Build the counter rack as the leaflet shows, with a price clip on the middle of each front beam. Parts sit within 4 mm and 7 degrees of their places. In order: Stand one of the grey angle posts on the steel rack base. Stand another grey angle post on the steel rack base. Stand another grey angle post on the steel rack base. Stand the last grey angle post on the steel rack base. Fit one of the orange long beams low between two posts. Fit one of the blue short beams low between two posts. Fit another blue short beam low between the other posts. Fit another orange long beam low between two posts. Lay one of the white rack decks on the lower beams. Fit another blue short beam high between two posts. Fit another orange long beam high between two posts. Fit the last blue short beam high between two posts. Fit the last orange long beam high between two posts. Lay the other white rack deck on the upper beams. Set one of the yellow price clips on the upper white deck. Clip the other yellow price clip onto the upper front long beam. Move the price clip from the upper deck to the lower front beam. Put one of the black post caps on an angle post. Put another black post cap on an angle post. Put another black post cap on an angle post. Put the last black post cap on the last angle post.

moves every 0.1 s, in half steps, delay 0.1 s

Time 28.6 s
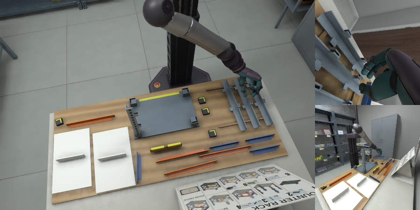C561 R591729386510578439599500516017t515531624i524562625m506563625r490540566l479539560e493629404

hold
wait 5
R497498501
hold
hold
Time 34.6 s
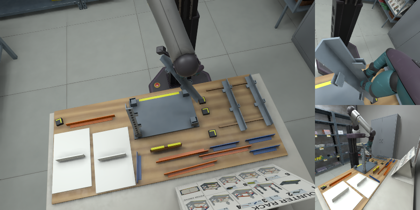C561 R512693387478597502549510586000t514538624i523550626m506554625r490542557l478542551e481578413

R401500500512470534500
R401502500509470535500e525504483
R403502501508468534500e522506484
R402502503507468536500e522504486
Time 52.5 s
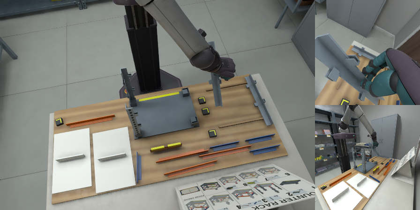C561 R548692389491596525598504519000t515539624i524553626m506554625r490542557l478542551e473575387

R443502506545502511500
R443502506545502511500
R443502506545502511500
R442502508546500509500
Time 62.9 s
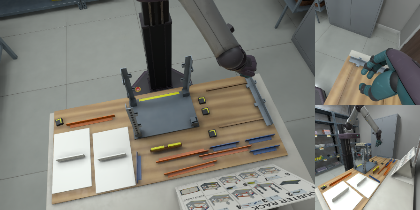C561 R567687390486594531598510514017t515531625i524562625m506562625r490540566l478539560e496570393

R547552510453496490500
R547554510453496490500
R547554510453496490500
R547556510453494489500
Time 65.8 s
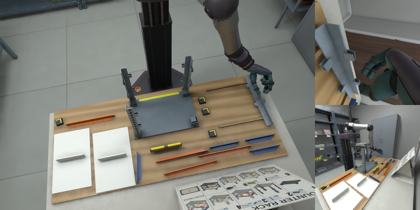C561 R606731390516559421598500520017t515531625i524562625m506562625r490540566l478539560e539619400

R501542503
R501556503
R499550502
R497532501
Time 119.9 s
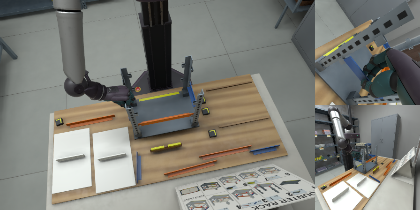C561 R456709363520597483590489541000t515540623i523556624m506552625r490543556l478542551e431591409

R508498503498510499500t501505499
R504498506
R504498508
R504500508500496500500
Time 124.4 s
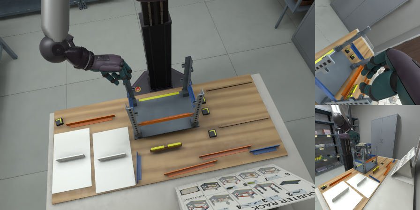C561 R458664364520596483590488541014t515532624i523561626m506562626r490540566l478539559e437559422

hold
B497502500
B487510500
B474520500
B463528500
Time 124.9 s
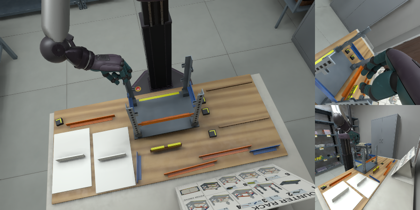C561 R459665365521596483590488541014t515532624i523561626m506562626r490540566l478539559e438559424

B458532500
B459532500
B465527500
B475518500
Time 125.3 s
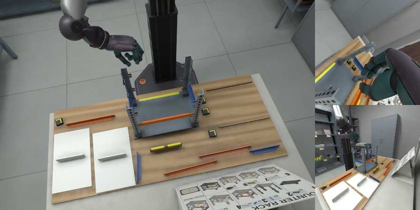C561 R468664386520596482590488541014t515532624i523561626m506562626r490540566l478539559e447558443

B489508500
hold
hold
hold
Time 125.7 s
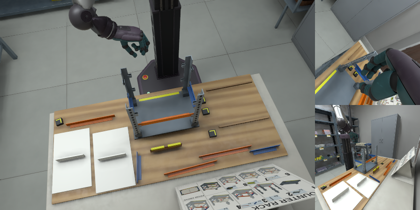C561 R472664393520596482590488541014t515532624i523561626m506562626r490540566l478539559e451559450

hold
hold
hold
hold
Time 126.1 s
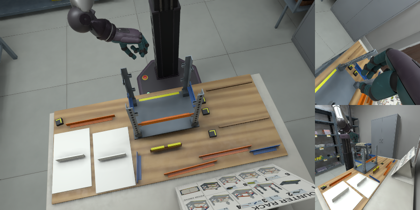C561 R472664392521596483590488541014t515532624i523561626m506562626r490540566l478539559e450559450

hold
R475516517500512500500
R449534532499526502500
R423550546499538502500
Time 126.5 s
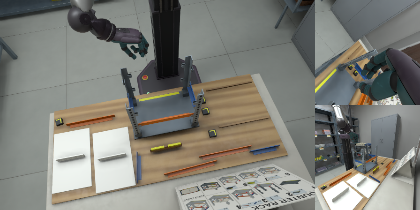C561 R471665392520596482591488540014t515532624i523561626m506562626r490540566l478539559e450559450

R416556550499544502500
R412558549501546503500
R413560545501548503500
R416560537501548503500
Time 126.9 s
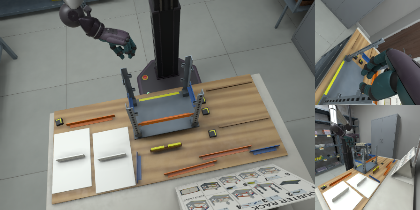C561 R454676401513597478599489513014t515532624i523561626m506562626r490540566l478539559e440562459

R420562532499546502500
R422560525499546502500
R427560518501546503500
R430560508501546503500
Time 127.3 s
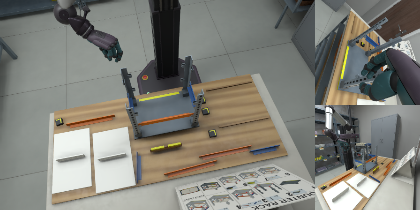C561 R440687406506597476598490484014t515532624i523561626m506562626r490540566l478539559e432569465

R435560499501546503500
R439560488501548503500e474548508
R444560479501548503500e478550501
R449560468501548503500
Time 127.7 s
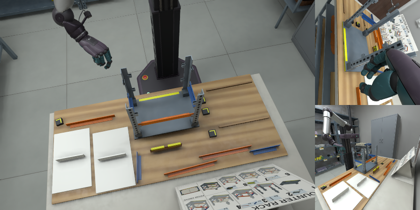C561 R428698405498597477590491457014t515532624i523561626m506562626r490540566l478539559e427578467

R453560459501546503500
R456560447501546503500
R462560439501546503500
R467560430501548503500
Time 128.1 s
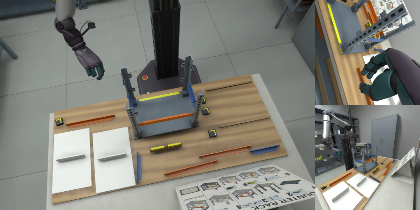C561 R419707399492597479577492436014t515532624i523561626m506562626r490540566l478539559e425585466

R469560422499548502500
R472560415499548502500
R474560409501546503500
R478560402502546501500
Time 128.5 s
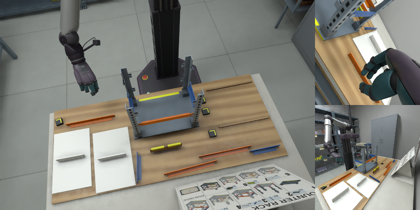C561 R413718386486598483555493417014t515532624i523561626m506562626r490540566l478539559e426597461

R481558399501546503500
R485552406499542502500
R486544422499536502500
R492526449499522502500
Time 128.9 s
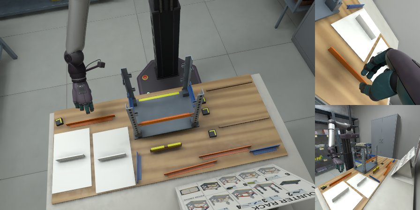C561 R409729369482598489531495405014t515532624i523561626m506562626r490540566l478539559e432611449

hold
hold
hold
hold
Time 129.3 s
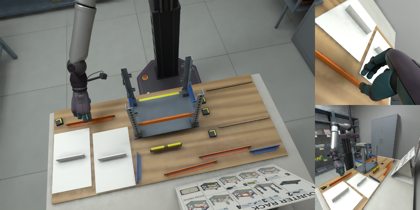C561 R407732362481598491521495402014t515532624i523561626m506562626r490540566l478539559e436616444

hold
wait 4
R504518501
R504538501500502500500
R504554501
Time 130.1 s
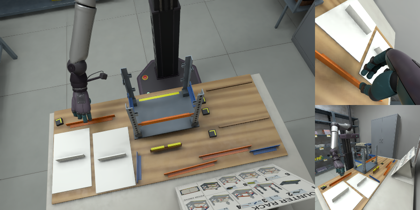C561 R407734362481598491521495402014t515532624i523561626m506562626r490540566l478539559e437619444

R502548501
R501532503
hold
hold
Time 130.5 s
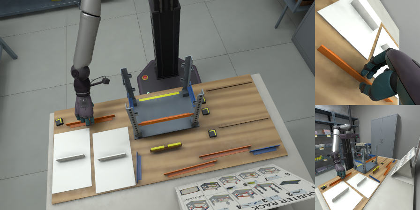C561 R408742362481598491521495402014t515532624i523561626m506562626r490540566l478539559e439627443

hold
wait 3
Rt500504501i501494500m500494500
hold
Rt500505500i500493499m500494499
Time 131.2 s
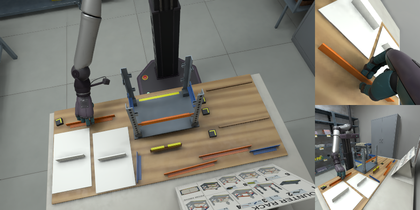C561 R407742362481598491521495402013t515533624i523560626m506561626r490540566l478539559e439627444

Rt500506499i500493499m500494499
Rt500506500m500494500
Rt500503500i499500500m500496500
R501488503t500504498i499499499m500500499
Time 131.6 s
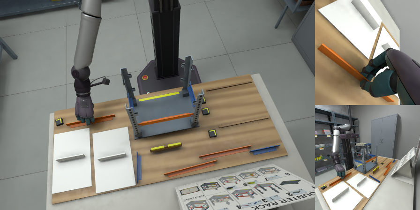C561 R408742362481598491521495402000t515538625i525553626m506553626r490540566l478539559e439627443

R501468503t501509496i498496498m500498497r500500497l501501498e492466497
R501450503e488448498
R501442503t501509497i499495498m499496498r500500497l501501497
R501452503r500500497
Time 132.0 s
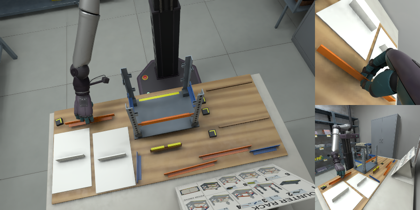C561 R407737362480598491521495402000t515539624i523553625m507554625r490540563l479540557e437619444

Rr500500497l501500498
Rr500500497l500500498
R503496503
Rm500496498r500501497l500500498
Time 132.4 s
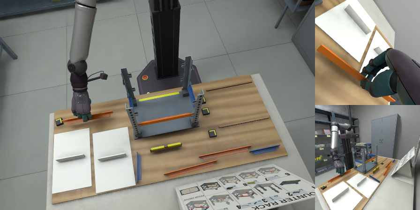C561 R407732362480598491520495402000t515539624i524553625m506554625r490540561l479540555e437616444

hold
R506484515r500501498l500501498
R514460539
R525436565r500501498l500501498
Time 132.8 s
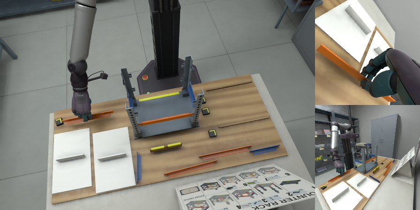C561 R408732363481598491521495402000t515539624i524553625m506554625r490541558l479540553e436615444

R533418585
R537410592498498499500
R538406593r499502499l500501499
R539410591
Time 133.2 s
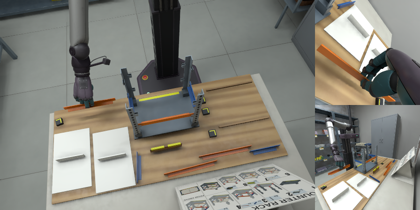C561 R412720375480598491520495402000t515539624i524553625m506554625r490542556l478541551e425602461

R538414589
R535422584
R534428581
R537436578
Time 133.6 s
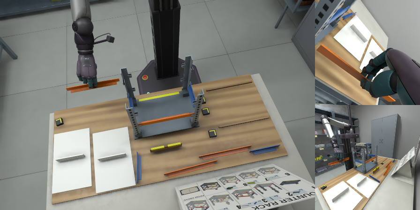C561 R418705390480597490521494402000t515539624i524553625m506554625r490543555l478542550e419592483

R544446578
R553462575
R566480568
R578492556e496532575
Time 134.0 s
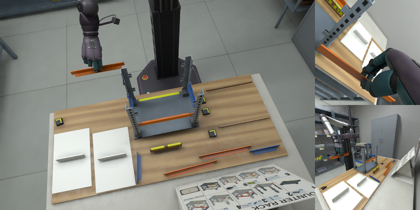C561 R425695404480598490521494402000t515539624i524553625m506554625r490543555l478542550e418585499

R589498543e495542558
R595500524e494538525
R599504506498500499500e492546499
R602508492e490548473
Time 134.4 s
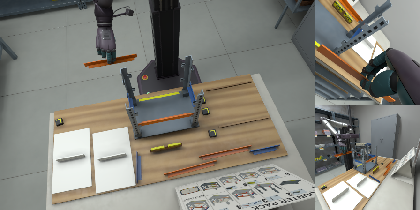C561 R442694412481598490521494402000t515539624i524553625m506554625r490543555l478542550e417594510

R601514481e492552449
R604516474e492560436
R606520468e493574428
R613522466500498500500e499582420
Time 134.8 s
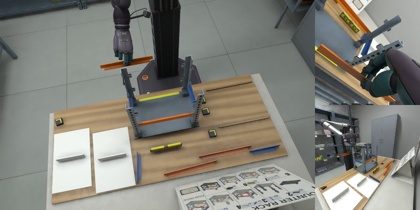C561 R457696410481598489521494402000t515539624i524553625m506554625r490543555l478542550e416601503

R617524465e510590406
R616526463e517592405
R606528462498500499500
R581532460495502496500
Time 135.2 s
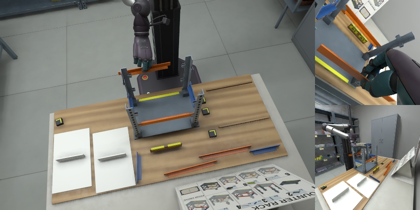C561 R477701403481598489522494403000t515539624i524553625m506554625r490543555l478542550e417616488

R550538458493504496500
R524532466494502494500
R509520480t500508498m500495498
hold
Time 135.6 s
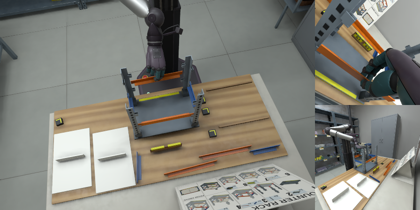C561 R488707395483598487520490403000t515539624i524553625m506554625r490543555l478542550e421628478

R502500501498500499500
hold
hold
hold
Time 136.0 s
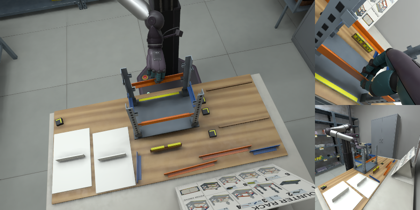C561 R488708394484598486520489403000t515539625i524553625m506553625r490543555l478542550e421629478

hold
hold
R500498500
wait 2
R497500497503504503500e502506494
R496502494505508504500e504506487
R498502493
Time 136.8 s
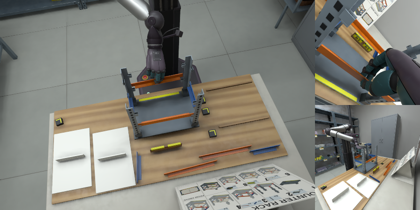C561 R487708394483598488518491402000t515539625i524553625m506553625r490543555l478542550e422630477

R502502494502506501500
R505500497
R506498500
R506498500499498502500
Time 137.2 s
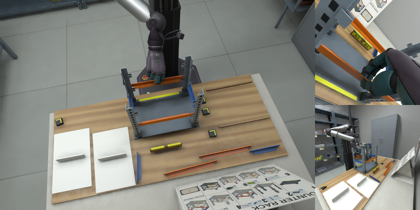C561 R487708393482598489516492402000t515539625i524553625m506553625r490543555l478542550e422630475

R506498500500496500500
R505500497500496500500
R503500497500496500500
R501502498
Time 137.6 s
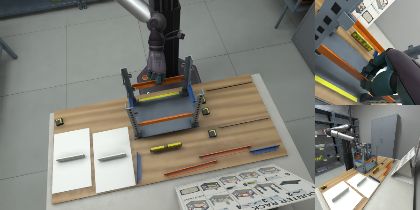C561 R488708392482598489518492402000t515539625i524553625m506553625r490543555l478542550e422630474

R500506500
R499510502
R499514502
hold
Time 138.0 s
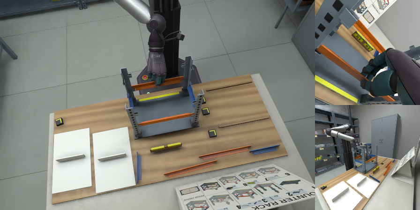C561 R488710392482598488519492402000t515539625i524553625m506553625r490543555l478542550e423630474

R501506503
hold
hold
hold
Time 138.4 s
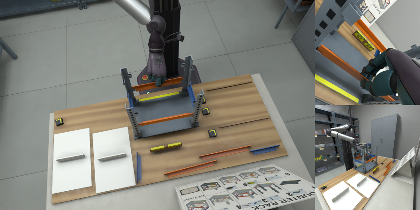C561 R488711392482598488519492402000t515539625i524553625m506553625r490543555l478542550e423631474

R499502502
R499508502
R501512503t501509497i499497499e499514508
R501512503
hold
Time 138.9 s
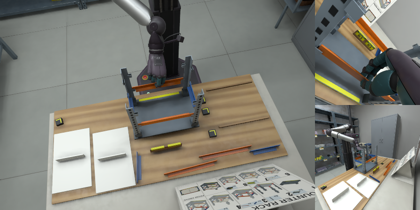C561 R488713392482598489519492402000t515539624i524553625m506553625r490543555l478542550e423632474

hold
hold
Rt501506498m500496498
Rt500502500i500499500m500499500
Rt500499500i500501500m500501500
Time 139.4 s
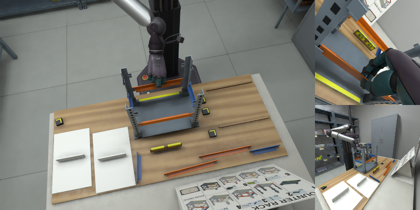C561 R488713392482598488519492402000t515539624i524553625m507553625r490543555l478542550e423633475

Rt500497500i500503500m500503500
R501502503t500495500i500505500m500505500
Rt500493500i500507500m500507500r500498504l501498503
Rt500496500l500499503
Rr500498507l501498506
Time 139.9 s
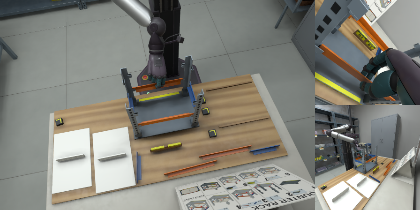C561 R488714392482598489519492402009t515534625i524558625m507559625r490543556l478542551e423633475

Rr500500504l500499503
Rr500500503l501498504
R500492500r500500502l501499503
R500466500r500500502
